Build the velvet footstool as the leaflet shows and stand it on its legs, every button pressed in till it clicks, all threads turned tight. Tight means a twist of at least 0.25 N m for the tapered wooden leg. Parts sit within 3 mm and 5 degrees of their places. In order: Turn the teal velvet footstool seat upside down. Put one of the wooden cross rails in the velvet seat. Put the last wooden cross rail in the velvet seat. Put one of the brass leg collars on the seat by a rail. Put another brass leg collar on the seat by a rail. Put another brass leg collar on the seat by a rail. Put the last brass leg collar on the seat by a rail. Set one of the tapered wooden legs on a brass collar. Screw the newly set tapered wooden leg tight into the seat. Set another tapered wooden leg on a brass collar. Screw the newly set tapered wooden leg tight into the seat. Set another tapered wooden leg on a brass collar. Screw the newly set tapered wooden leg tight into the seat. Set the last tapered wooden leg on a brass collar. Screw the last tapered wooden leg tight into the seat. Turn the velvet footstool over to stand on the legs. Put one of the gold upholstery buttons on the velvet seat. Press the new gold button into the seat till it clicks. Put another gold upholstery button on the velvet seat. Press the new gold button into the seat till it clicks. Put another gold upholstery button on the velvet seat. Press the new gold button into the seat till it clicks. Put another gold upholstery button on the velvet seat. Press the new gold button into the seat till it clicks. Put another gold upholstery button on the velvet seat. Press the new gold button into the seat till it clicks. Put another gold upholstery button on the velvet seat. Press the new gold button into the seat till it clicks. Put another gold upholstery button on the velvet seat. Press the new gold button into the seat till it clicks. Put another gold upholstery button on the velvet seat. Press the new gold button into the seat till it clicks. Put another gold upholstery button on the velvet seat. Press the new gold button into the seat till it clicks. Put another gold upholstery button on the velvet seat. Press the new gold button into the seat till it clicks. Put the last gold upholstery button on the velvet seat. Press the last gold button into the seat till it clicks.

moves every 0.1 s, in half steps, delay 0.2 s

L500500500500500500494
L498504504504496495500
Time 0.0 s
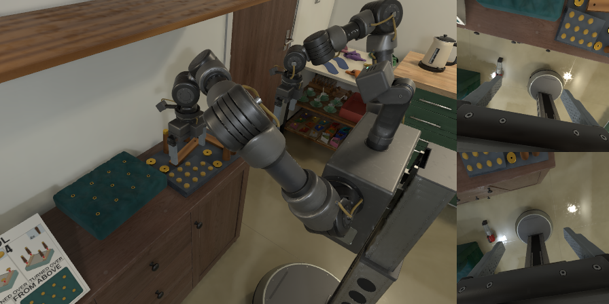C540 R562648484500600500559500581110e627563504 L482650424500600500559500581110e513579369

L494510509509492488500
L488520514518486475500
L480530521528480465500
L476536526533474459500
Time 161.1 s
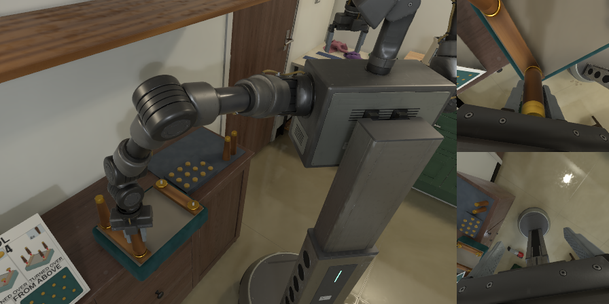C540 R614601526500600500599500515110e674516495 L447702381500600501600500508033e478579373

L500498502500618500500
L502498500500618500500e480486531
L502498500500618500500
L502498500500618500500
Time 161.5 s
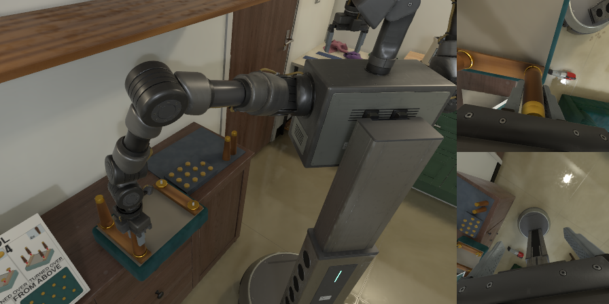C540 R613601526500600500599500515110e674516495 L446702381500600500573500432033e473575380

L502498500500618500500
L502498500500618500500e480496531
L502498500500616500500
L502498500500618500500
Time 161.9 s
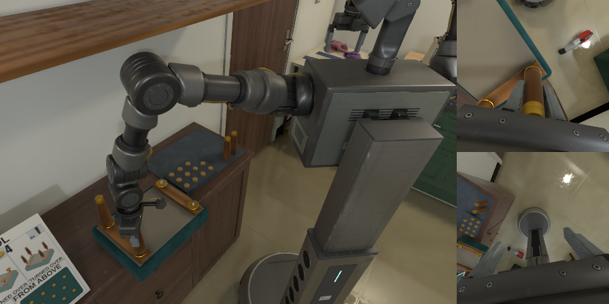C540 R613601526500600500599500515110e674516495 L446702381500600500499500400033e469573387

L502498500500618500500
L502498500500618498500e483502533
L502498500500618498500
L502498500500618500500
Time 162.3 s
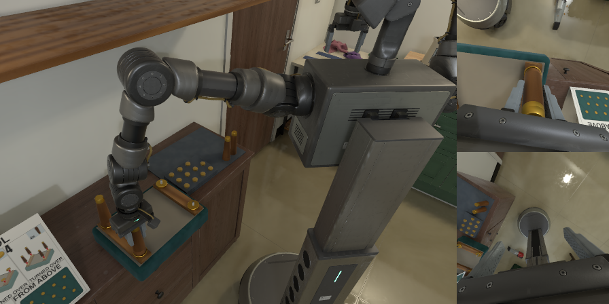C540 R613601526500600500599500515110e674515495 L446703381500600500426500433033e465573394

L502498500500616500500
L502498500500618500500
L502498500500610500511e486506526
L500498500500572500500
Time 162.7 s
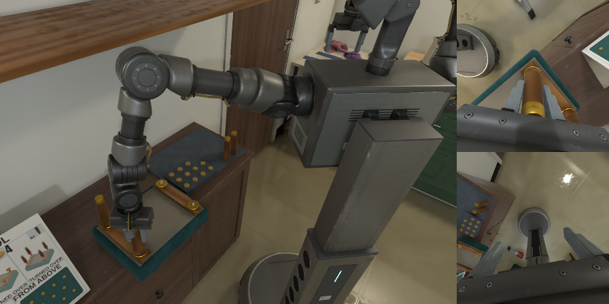C540 R613601526500600500599500515110e674516495 L447703381500600500400500509033e461574401

L500498500498528500500
L502498500
L502500500500492500500
L500500500500454500500
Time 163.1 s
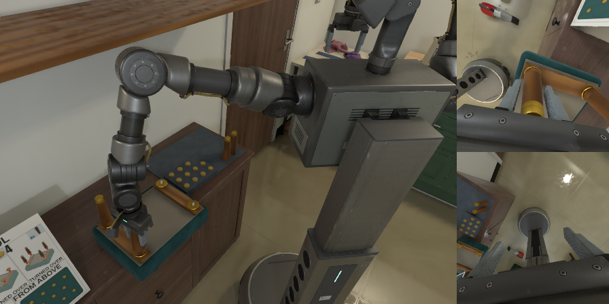C540 R614601526500600500599500515110e674515495 L447702381500600500413500550044e459575404

L500500500500412500500
L500498500500388500500e517490467
L500498500500384500500
L502498500500382500500
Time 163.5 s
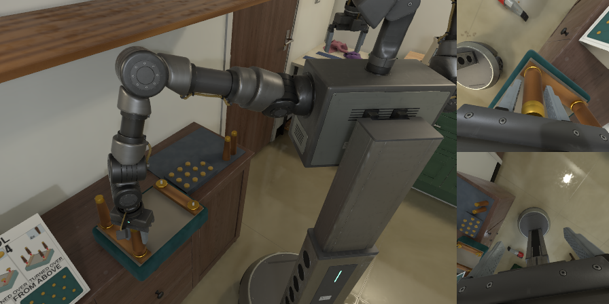C540 R613601526500600500599500515110e674515495 L447702381500600500401500511044e460574403

L502500500500382500500
L500500500500382500500
L500500500500382500500e523498462
L500500500500384500500
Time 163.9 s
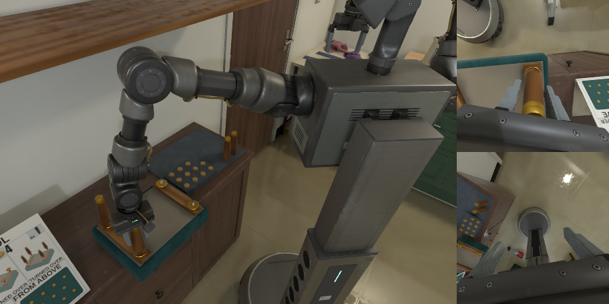C540 R614601526500600500599500515110e674515495 L447702381500600500424500434044e464573396

L500500500498382500500
L500498500498384500500
L500498502500382500500
L500500500500382500500e524508460
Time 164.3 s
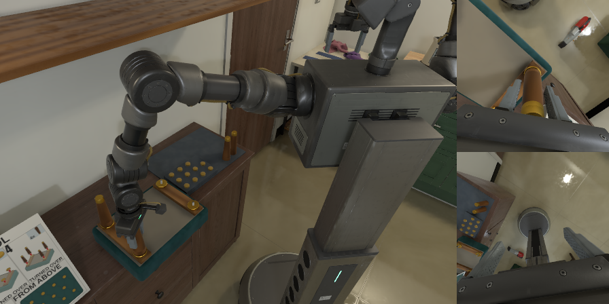C540 R614601526500600500599500515110e674516495 L447702381500600500497500400044e468573389

L500500500500382500500
L500500500500384500500
L500500500500382500500
L500498500498382500500
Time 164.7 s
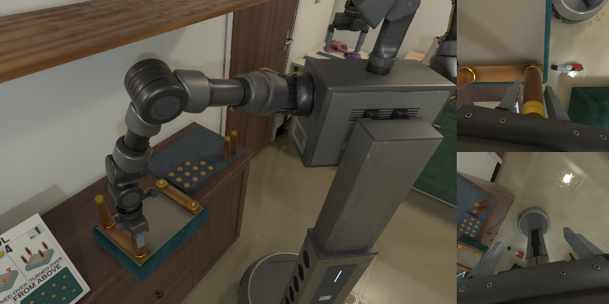C540 R614601526500600500599500515110e674515495 L447702381500600500572500430044e473575381

L500498500498382500500
L502500500500384500500
L502500500500384500500
L500500500500382500500
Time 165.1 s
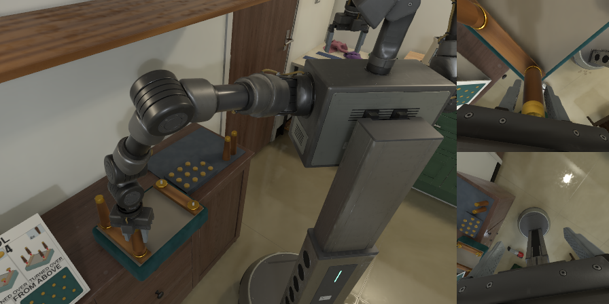C540 R614601526500600500599500515110e674516495 L447702381500600500600500506044e477577375

L500500500500382500500
L500500500500382500500
L500500500500382500500e522530472
L500500500500382500500
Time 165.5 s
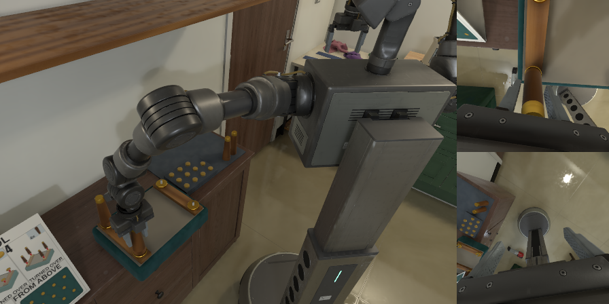C540 R614601526500600500599500515110e674516495 L447702381500600500563500577044e481581369

L500500500500390500500
L500498500500430500500
L500498502500470500500
hold
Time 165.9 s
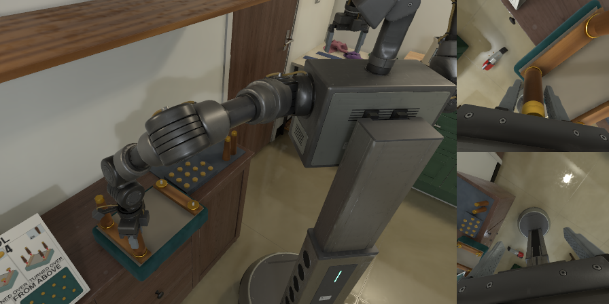C540 R614601526500600500599500515110e674516495 L447702381500600500491500600044e486587364

L500500500500500500460
L500500500500502500460
L502500500500502500460
L502500500500500500466
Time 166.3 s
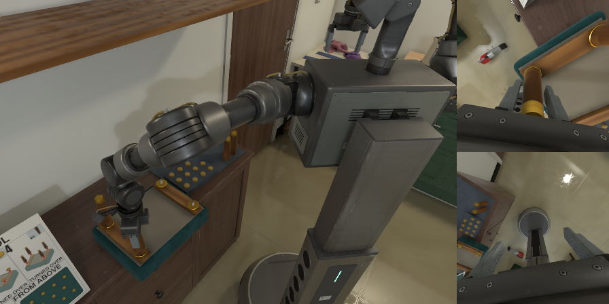C540 R614601526500600500599500515110e674516495 L446702381500600500485500599041e486588363

hold
hold
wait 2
L502500500500546500500
L502500500500592500500
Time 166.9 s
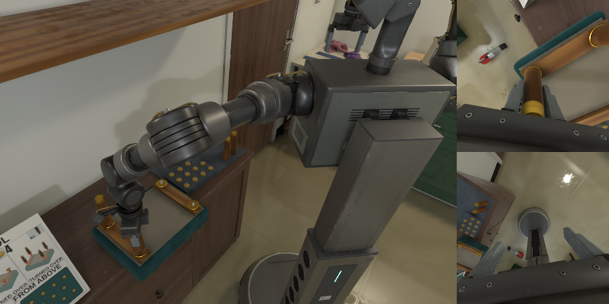C540 R613601526500600500599500515110e674516495 L446702381500600500485500599033e486588363

L502500500500616500500
L502500500500618498500
L502500500500620498500
L502500500500620498500
